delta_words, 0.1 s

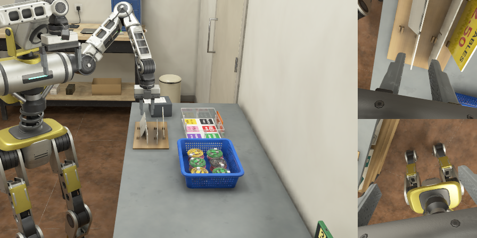R -388 385 1251, 0 100 0, -73 0 -68, 110. L -119 658 1528, 0 100 0, 99 0 14, 34. Base. Camera 805, 1 41 91, 100 -4 0

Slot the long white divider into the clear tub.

R right 0 L down 1 tipaway 0 B500500500
